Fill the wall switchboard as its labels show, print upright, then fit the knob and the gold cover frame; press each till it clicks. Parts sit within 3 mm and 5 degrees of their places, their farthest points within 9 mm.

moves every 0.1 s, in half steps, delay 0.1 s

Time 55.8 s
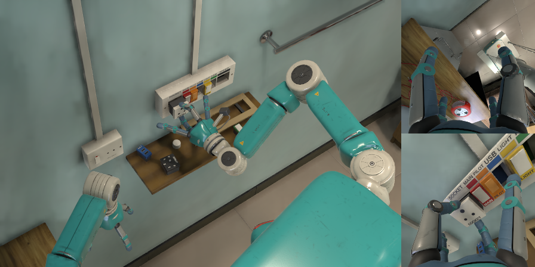C554 R502806488435499576499600501039t500474622i585500618m500525622r419500620e585770488 L458828405500600501568500574126t500573623i573500623m500427623r427500623e446770334

R494498507500506500500
R492498506500512500500
R492496506500518500500
R494496507502520501500
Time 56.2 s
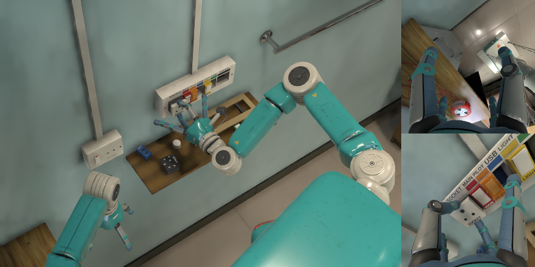C554 R500806490442499582499600501039t500474622i585500618m500525622r419500620e581772486 L458828405500600501568500574126t500573623i573500623m500427623r427500623e446770334

R494496507502520501500
R494496507500516500500
R496496507
R499496504499504502500
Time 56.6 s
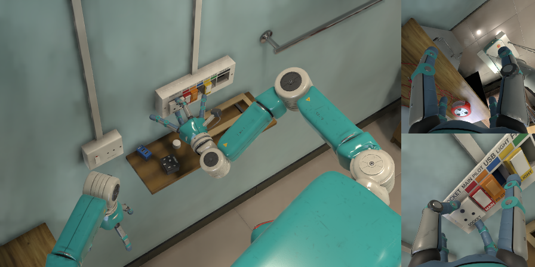C554 R499806492451499587499600501039t500474622i585500618m500526622r419500620e577774484 L458828405500600501568500574126t500573623i573500623m500427623r427500623e446770334

R501496502
hold
hold
R502496499t500521490m500471485
Rt500509497m500488496r499500499
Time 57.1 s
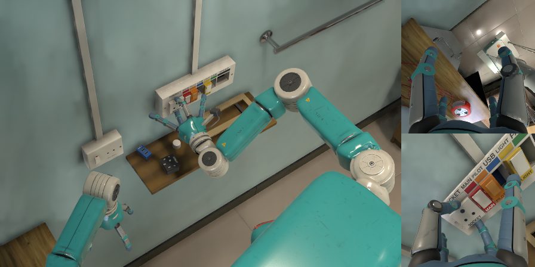C554 R499806492452499588499600501039t500474622i585500618m500526622r419500620e577774483 L458828405500600501568500574126t500573623i573500623m500427623r427500623e446770334

Rt500499500m500501500r499500500
R502498499t500498500m500501500
Rt500497500m500502500
Rt500497500
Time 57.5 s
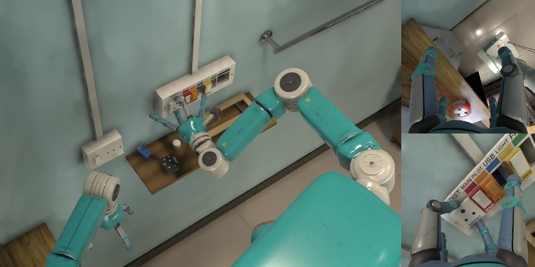C554 R499806492452499588498600501044t500471622i585500618m500528623r419500620e577774484 L458828405500600501568500574126t500573623i573500623m500427623r427500623e446770334

Ri502500499m500503500r497500498
Rt500499500
R503496497500498500500t500498500i503500498m500504500r496500498
R507496492500494500500t500497500i504500497m500504500r492500494
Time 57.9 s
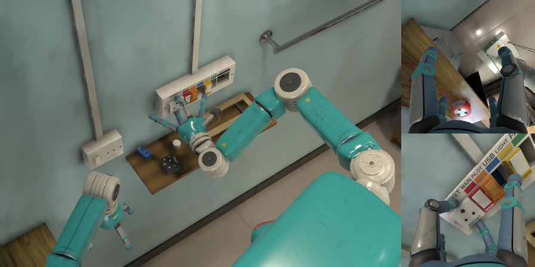C554 R499806492452499588498600501049t500469622i586500617m500531623r416500618e577774484 L458828405500600501568500574126t500573623i573500623m500427623r427500623e446770334

R512496487500490500500r492500494
R513494485500486500500t500498500i504500497r492500494
R512488487500486500500
R509470490500490500500t500499501i503500497r495500496
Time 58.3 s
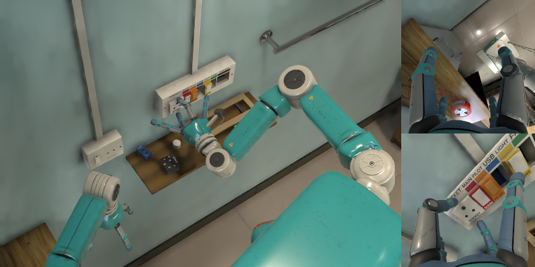C554 R501805489444499583499600501055t500466622i590500614m500534623r409500613e581772486 L458828405500600501568500574126t500573623i573500623m500427623r427500623e446770334

R506458495i504500497r497500497e510468507
R501462498r496500496e503474503
R498476501i504500496e498482499
R496488507e500492500
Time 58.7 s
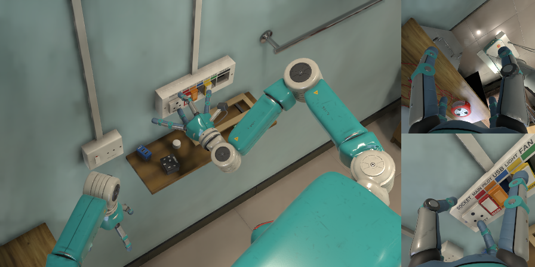C554 R501798489442499582499600500056t500465623i592500612m500534623r405500610e582767487 L458828405500600501568500574126t500573623i573500623m500427623r427500623e446770334

R495494511i503500497
R494496513i506500495
R494496513
R491496518m500501501
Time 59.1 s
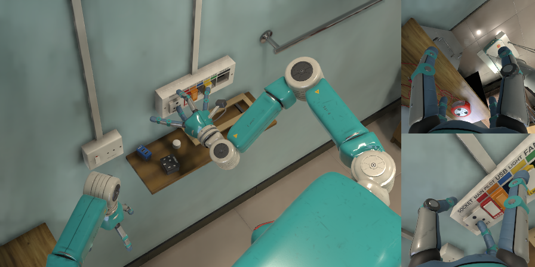C554 R500798490442500582499600500056t500465623i593500611m500534622r404500608e582767487 L458828405499600501568500574126t500573623i573500623m500427623r427500623e446770334

R489496522i502500498m500501502
R486494525
R486492527m500503504
R486492527
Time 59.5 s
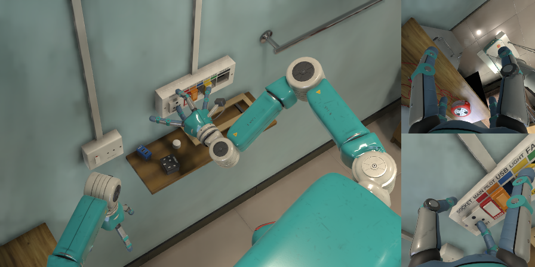C554 R500798491442502581500600498054t500465623i595500610m500532620r404500608e583766487 L458828405499600501568500574126t500573623i573500623m500427623r427500623e446770334

R486492525505502504500i502500498m500505505
Rm500505506
Rm500506506
R489492524
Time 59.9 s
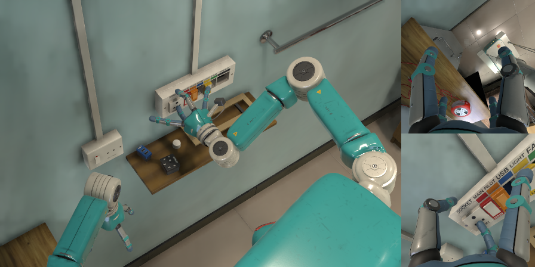C554 R500798491442502581501600498054t500465623i595500610m500532621r404500608e583766487 L459828405499600501568500574126t500573623i573500623m500427623r427500623e446770334

R497494510503502503500m500507506
R506496493500500500500m500508506
R515500486492500493500
R524502482481500486500
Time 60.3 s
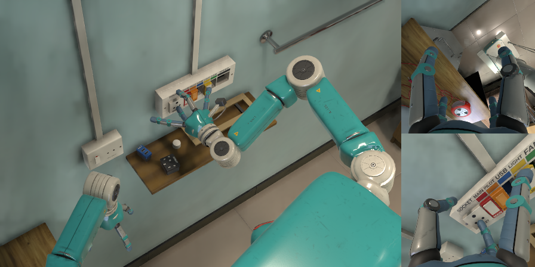C554 R501799490442507581504600494060t500465623i595500610m500539627r404500608e584765487 L458829406500600500568500574126t500573623i573500623m500427623r427500623e446770334

R541504481469500476500m500497498
R555514489459500469500m500495497
R570530504454500466500m500496497
R583544516454500466500m500498498
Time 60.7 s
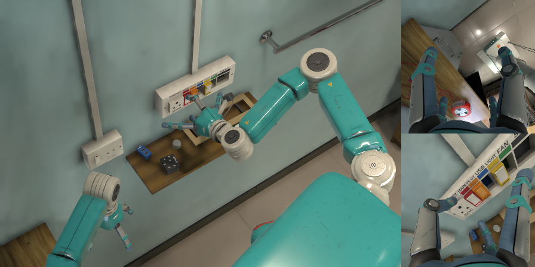C554 R512803488447541574524591467057t500465624i595500610m500535624r404500608e595760491 L458828405500600501568500574126t500573623i573500623m500427623r427500623e446770334

R592554527454500466500
R594560536454500466500
R590568541452500465500e591480502
R587574546452500465500
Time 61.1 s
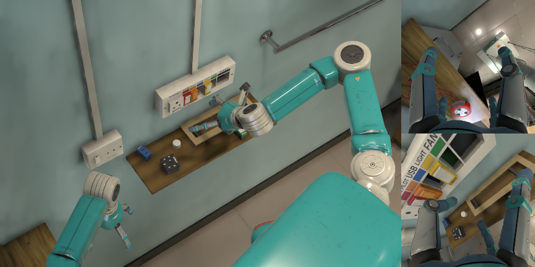C554 R530816493460572556543569442056t500465624i595500610m500534623r404500608e611757493 L458828405500600501568500574126t500573623i573500623m500427623r427500623e446770334

R576572545454500466500
R565572540452498463500
R545562530452498465500
R531554522453500468500
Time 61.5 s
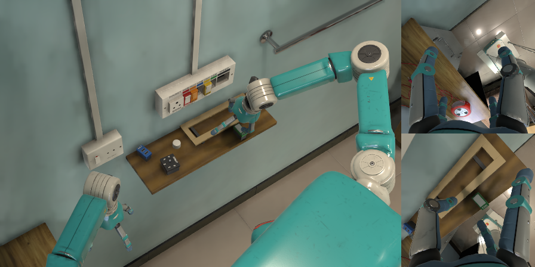C554 R547834503485597521558526422056t500465624i595500610m500534623r404500608e622757493 L458828405500600501568500574126t500573623i573500623m500427623r427500623e446770334

R516540511464500473500
R507528504475498480500
R504514499486498490500
hold
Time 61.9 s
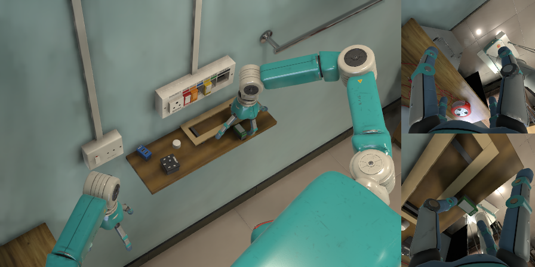C554 R549842504500600500560500420056t500465624i595500610m500534623r404500608e616761494 L458828405500600501568500574126t500573623i573500623m500427623r427500623e446770334

hold
hold
R498504499
R496514501500502500500
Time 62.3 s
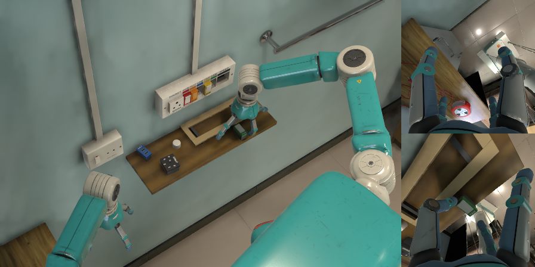C554 R549842504500600500560500420056t500465624i595500610m500534623r404500608e616762494 L458828405500600501568500574126t500573623i573500623m500427623r427500623e446770334

R498520499
R501518498
R502514499
R502510501
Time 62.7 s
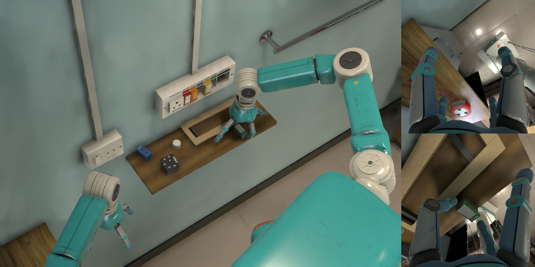C554 R549846504500600500560500420056t500465624i595500610m500534623r404500608e614764494 L458828405500600501568500574126t500573623i573500623m500427623r427500623e446770334

hold
R501500498
hold
hold
Rt500505500i502500498m500495500
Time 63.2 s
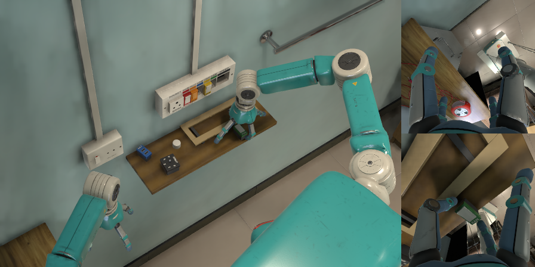C554 R549847504500600500560500420056t500465624i595500610m500534623r404500608e614765494 L458828405500600501568500574126t500573623i573500623m500427623r427500623e446770334

Rt500513500m500487500
Rt500506500m500495500
Rt500509497i501500499m500487496r501500502
Rt500518491i499500501m500474487r503500503
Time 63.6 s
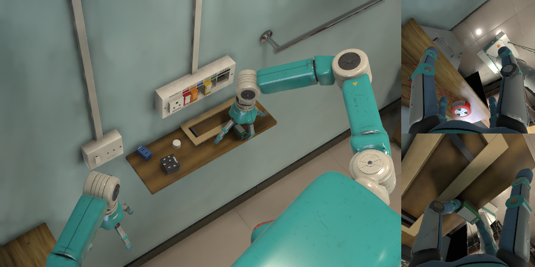C554 R549847504500600500560500420042t500473624i594500610m500528624r404500608e614765494 L458828405500600501568500574126t500573623i573500623m500427623r427500623e446770334

Rt500527485i496500503m500463477r505500504
Ri494500504r505500504
Ri494500505m500464478r505500504
Ri494500504r505500504
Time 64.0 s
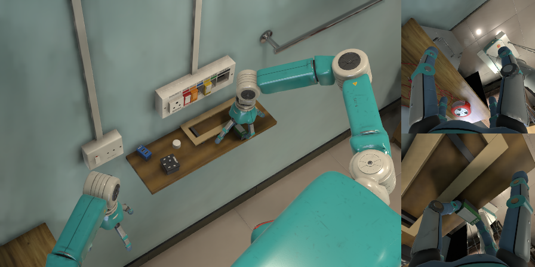C554 R549847504500600500560500420039t500475622i589500614m500527622r409500612e614765494 L458828405500600501568500574126t500573623i573500623m500427623r427500623e446770334

Ri494500504r506500504
Ri494500504r506500504
R502494499502500501500i495500503r506500504
R502488499510500507500i496500502r506500503
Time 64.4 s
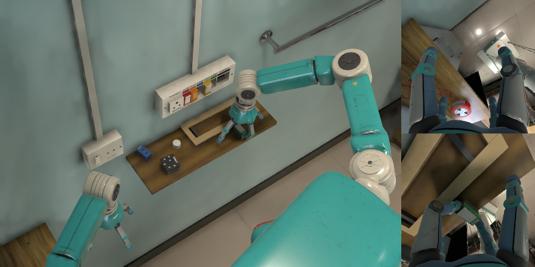C554 R549847504500600501560501420039t500475622i582500619m500527622r415500617e614765494 L458828405500600501568500574126t500573623i573500623m500427623r427500623e446770334

R501478496521500514500i498500501r506500503
R502466492533500524500i498500501r505500503
R501456490543500531500i497500501r505500503
R496444486546502534500
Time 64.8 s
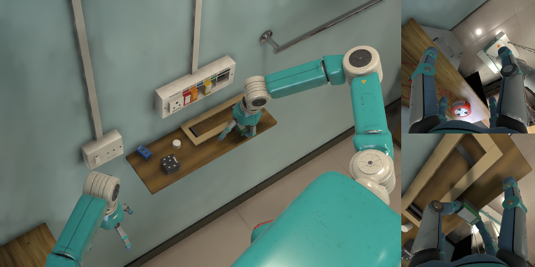C554 R548841504484596524557529423039t500475622i579500620m500527622r422500621e623760493 L458828405500600501568500574126t500573623i573500623m500427623r427500623e446770334

R489434482548502535500
R483424480548502535500i498500501r501500500
R479418479548500535500
R474418482548500535500e496504501
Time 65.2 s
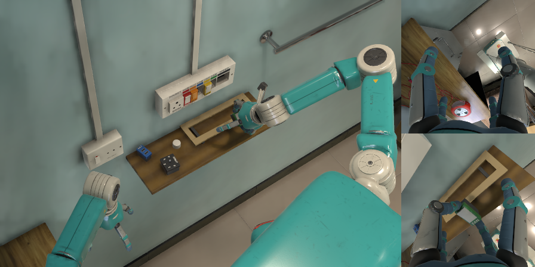C554 R545825501462574555544567440039t500475622i576500622m500527622r425500622e629758492 L458828405500600501568500574126t500573623i573500623m500427623r427500623e446770334

R468422487548500537500e480512503
R464430496548500537500e469520506
R463440504548502535500
R465460513548502535500
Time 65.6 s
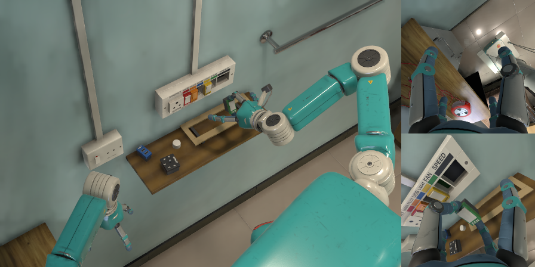C554 R537809500447537576522593470039t500475622i576500622m500527622r424500622e623762493 L458828405500600501568500574126t500573623i573500623m500427623r427500623e446770334

R469476520546500534500
R477486520538498528500
R487494515527500520500
R496496507516500511500
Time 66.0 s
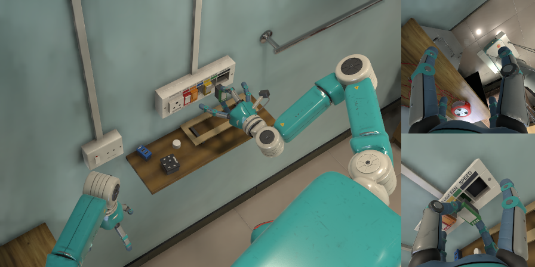C554 R531805505443503582501600497039t500475622i576500622m500527622r424500622e618771494 L458828405500600501568500574126t500573623i573500623m500427623r427500623e446770334

hold
hold
hold
R499496502502500501500
R496496505
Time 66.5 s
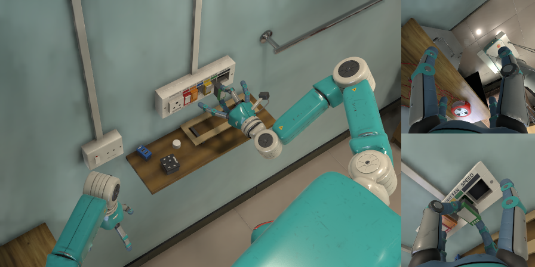C554 R531805505443500582500600499039t500475622i576500622m500527622r424500622e617772494 L458828405500600501568500574126t500573623i573500623m500427623r427500623e446770334

R496496507
R495496509
R493496508
R494496507
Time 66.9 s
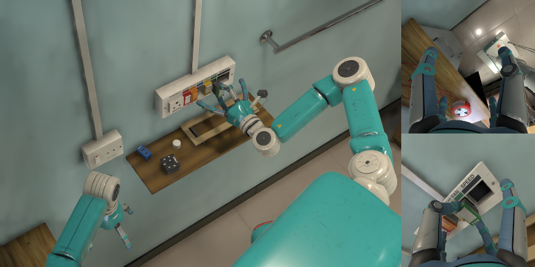C554 R530805507443500582500600500039t500475622i576500622m500527622r424500622e617772494 L458828405500600501568500574126t500573623i573500623m500427623r427500623e446770334

R496496507
R495498509
R495498509502498501500
R494496507502496501500
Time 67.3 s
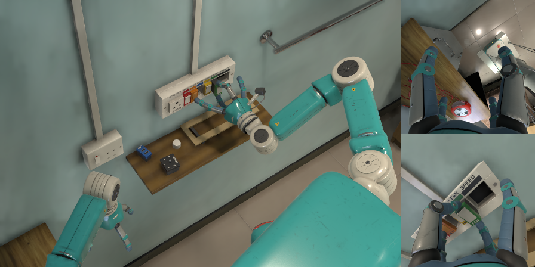C554 R528805509442499582500600500039t500475622i576500622m500527622r424500622e617772494 L458828405500600501568500574126t500573623i573500623m500427623r427500623e446770334

R496496507500494500500
R495496509500494500500
R495496511500494500500
R492496512
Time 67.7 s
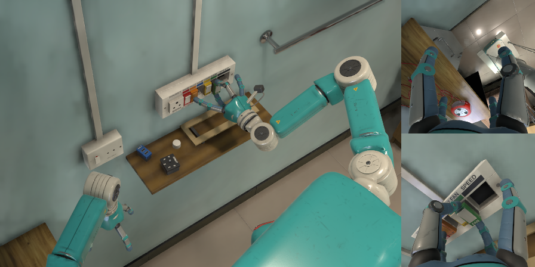C554 R527805510439500579500600500039t500475622i576500622m500527622r424500622e618771494 L458828405499600501568500574126t500573623i573500623m500427623r427500623e446770334

R491496516500498500500t500524488r501500500
R492496512
R496496507
hold
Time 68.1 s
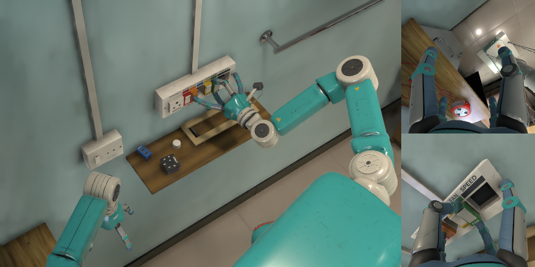C554 R527805511438500578500600500039t500475622i576500622m500527622r424500621e619771494 L458828405499600501568500574126t500573623i573500623m500427623r427500623e446770334

hold
R499496504t500515494m500476489r501500501
R500496500500500500500t500503499m500495499r500500501
R500496500t500499500m500501500r500500499
R501496498t500498500m500502500r500500499
R507498490502504501500t500497500m500503500r499500499
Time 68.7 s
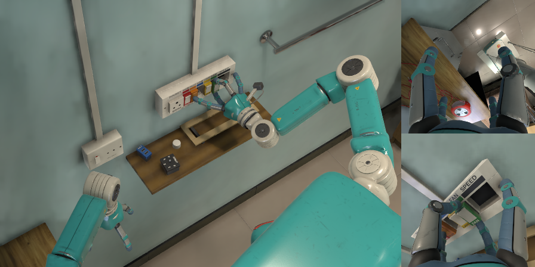C554 R527805511437500578500600500043t500473622i576500622m500529623r424500621e619770494 L458828405500600501568500574126t500573623i573500623m500427623r427500623e446770334

R514498481501506502500t500494500i504500498m500504500r496500498
R517496478501508502500t500494500i512500494m500504500r492500496
R516488480502508501500i513500492r488500493e490502499
R510474486500506500500i511500493r485500491e494486500
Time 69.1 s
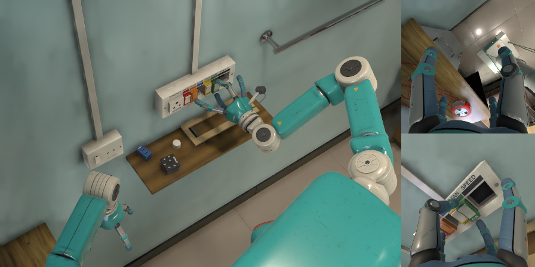C554 R529805508441499581499600501053t500468622i583500619m500533623r419500619e618772494 L458828405500600501568500574126t500573623i573500623m500427623r427500623e446770334

R504460493t500499500i506500496
R501464498t500499501i505500496r492500494
R499476502i505500496
R496486507i505500496
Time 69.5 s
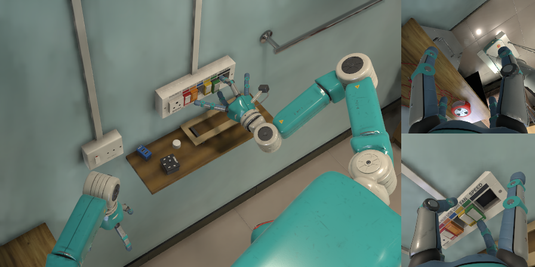C554 R530798507442499582499600501055t500466623i590500614m500534623r405500610e619768494 L458828405500600501568500574126t500573623i573500623m500427623r427500623e446770334

R492494512i505500495r497500498
R492498514
R491496518r498500498
R486496525i502500498m500502502
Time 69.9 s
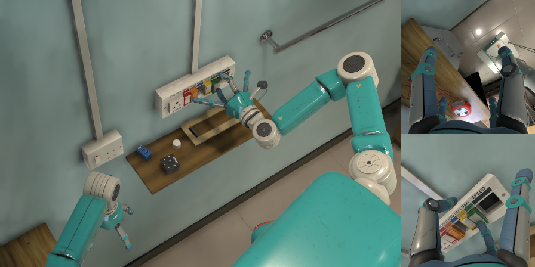C554 R529798508442500582500600500054t500466623i593500611m500533622r404500609e618767494 L458828405499600501568500574126t500573623i573500623m500427623r427500623e446770334

R483494528i502500498
R482492532i502500498m500504504
R482492534m500505505
Ri502500498m500505505
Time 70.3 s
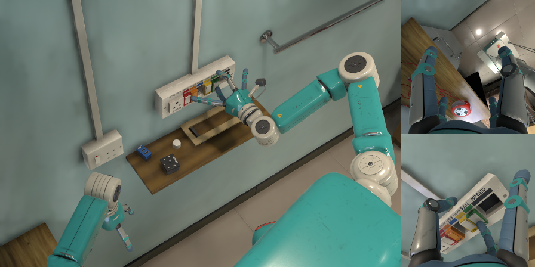C554 R528798511442502581501600499053t500466623i592500612m500532620r404500609e618767494 L458828405499600501568500574126t500573623i573500623m500427623r427500623e446770334

Ri504500496m500507506
R486492525507502504500m500508506
hold
R489492524m500510507
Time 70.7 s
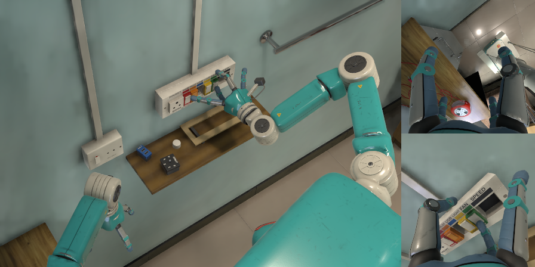C554 R528798510442502581501600499053t500466623i592500612m500531620r404500609e618767494 L459828405499600501568500574126t500573623i573500623m500427623r427500623e446770334

R497494510503500503500
R506496493498500501500m500511507
R508500486484502504500m500511505
R509500476471502508500m500506501
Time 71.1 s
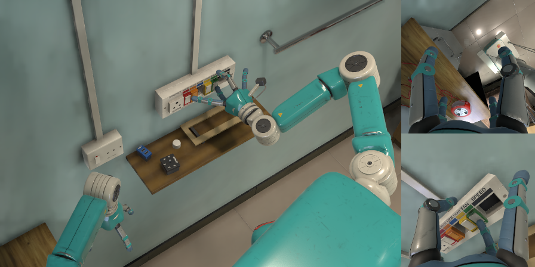C554 R528798509442505581501600495060t500466623i592500612m500539627r404500609e620766494 L458828405500600501568500574126t500573623i573500623m500427623r427500623e446770334

R505500460452506513500m500496497e498486499 Le500502500
R494506450437510515500m500493496e483486501 Le500504500
R473516442432516513500
R456526435432520513500
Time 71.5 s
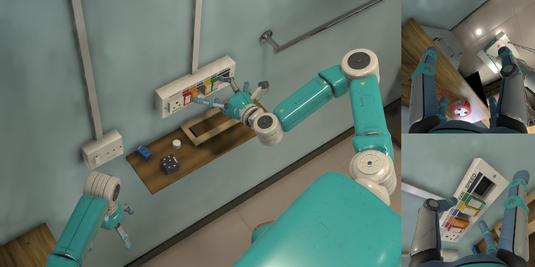C554 R528800500445531578490590457058t500465624i592500612m500536624r404500609e616764494 L458828405500600501568500574126t500573623i573500623m500427623r427500623e446770334

R442534433432524511500m500499499
R436542435433530510500
R432548441436534506500
R431554444437536502500
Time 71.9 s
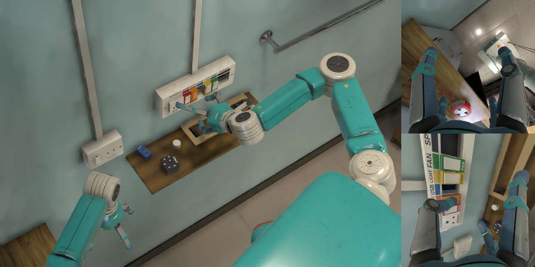C554 R515810486455563563471557423056t500465624i592500612m500534623r404500609e596772491 L458828405500600501568500574126t500573623i573500623m500427623r427500623e446770334

R432560449439540501500
R436566454442544498500
R446568463445546494500
R455568474448548491500
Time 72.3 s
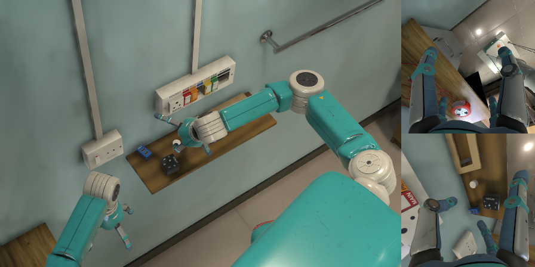C554 R500825475472588540445519419056t500465623i592500612m500534623r404500609e579783483 L458828405500600501568500574126t500573623i573500623m500427623r427500623e446770334

R469562485450552487500
R481550492454552485500
R492536498465542486500
R498526499476530489500
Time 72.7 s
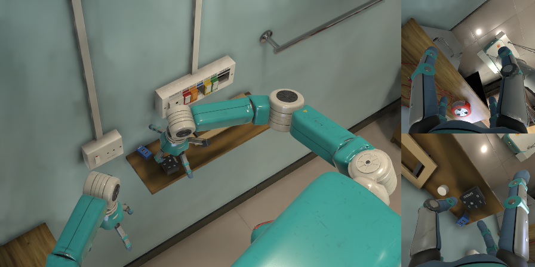C554 R494838471492599512419500442056t500465624i592500612m500534623r404500609e570790475 L458828405500600501568500574126t500573623i573500623m500427623r427500623e446770334

R502512501489516495500
R502502501
R502498501500500500500
hold
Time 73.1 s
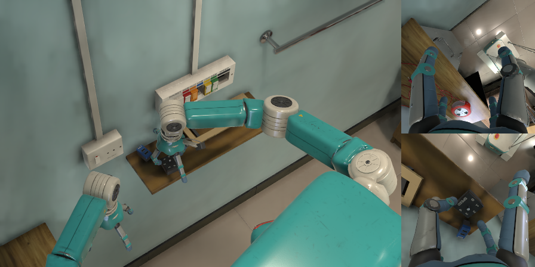C554 R494841471497600504413499451056t500465624i592500612m500534623r404500609e568791474 L458828405500600501568500574126t500573623i573500623m500427623r427500623e446770334

hold
R501504498
R503514497
R503520497
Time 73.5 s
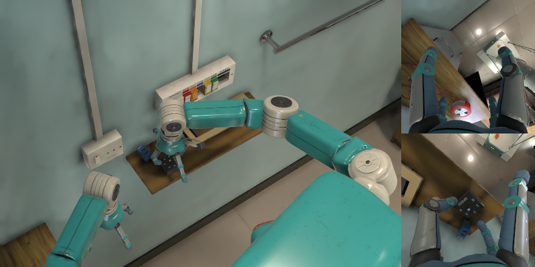C554 R494842471497600504413499451056t500465624i592500612m500534623r404500609e569792473 L458828405500600501568500574126t500573623i573500623m500427623r427500623e446770334

R502520499
R500516500
R501510498
R502504499
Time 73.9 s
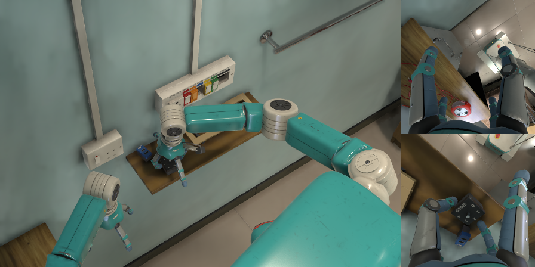C554 R494847471497600504413499451056t500465623i592500612m500534623r404500609e569794473 L458828405500600501568500574126t500573623i573500623m500427623r427500623e446770334

hold
hold
hold
Rt500509500m500492500
Rt500513500m500488500
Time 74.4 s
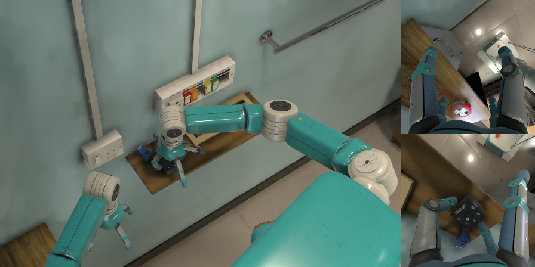C554 R495847471497600504413499451053t500467624i592500612m500533623r404500609e569794473 L458828405500600501568500574126t500573623i573500623m500427623r427500623e446770334

Rm500488500
Rt500507497i503500497m500490497r501500501
Rt500516492i501500499m500476489r505500504
Rt500525485i499500501m500465478
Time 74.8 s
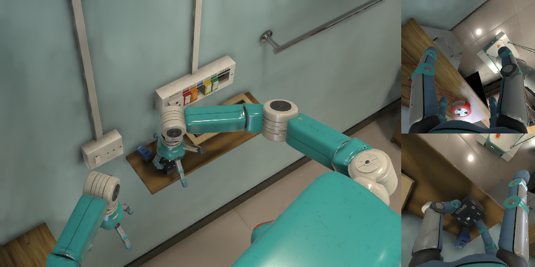C554 R495847471497600504413499451040t500474623i592500613m500527623r405500610e569794473 L458828405500600501568500574126t500573623i573500623m500427623r427500623e446770334

Rt500526485i497500503m500464477r505500504
R501496498t500527485i496500503m500463477r505500504
Ri496500503r505500504
Rt500526486i496500503r506500504
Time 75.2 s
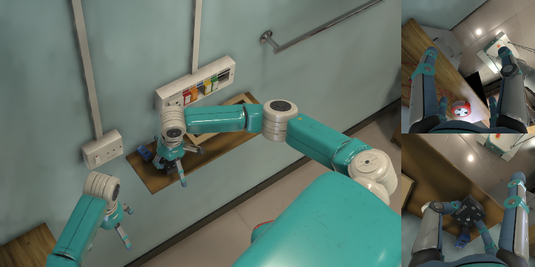C554 R494847471497600504413499451039t500475623i588500616m500527623r411500614e569794473 L458828405500600501568500574126t500573623i573500623m500427623r427500623e446770334

Rr506500504
R502490499505506504500r506500504
R506480500514516510500r506500503e516492517
R514468502522528519500
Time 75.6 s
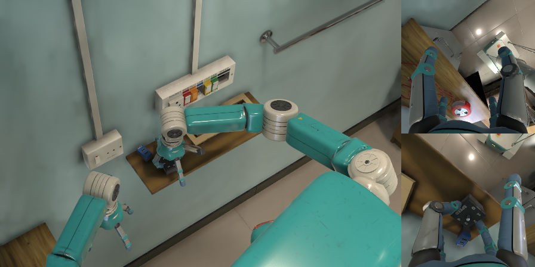C554 R495846471494599509410499456039t500475623i585500618m500527623r418500619e570793474 L458828405500600501568500574126t500573623i573500623m500427623r427500623e446770334

R524456505529540529500r504500502
R540450514533546537500r505500502
R554442522533546543500
R566436530530544546500
